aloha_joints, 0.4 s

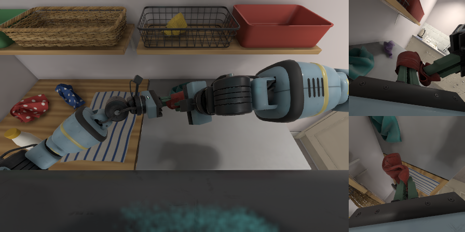R joints 102 36 -92 131 49 -63 -6, 423 -16 228, 49 48 -73, -76 -18 -63, 7. L joints 53 35 -53 111 -98 26 164, 474 -10 208, 33 -93 -16, -89 -37 25, 4. Torso joints 484. Base. Head 0 54. Camera 129 0 577, 59 0 -81, 0 -100 0
[0.925, 0.619, -0.933, 1.934, -1.702, 0.451, 2.870, 0.03, 1.779, 0.632, -1.603, 2.287, 0.854, -1.103, -0.113, 0.06, 0.484, 0.000, 0.000, 0.000, 0.000, 0.942]

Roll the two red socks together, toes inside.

[0.925, 0.618, -0.932, 1.933, -1.702, 0.451, 2.875, 0.00, 1.766, 0.637, -1.609, 2.299, 0.842, -1.106, -0.104, 0.25, 0.484, 0.000, 0.000, 0.000, 0.000, 0.941]
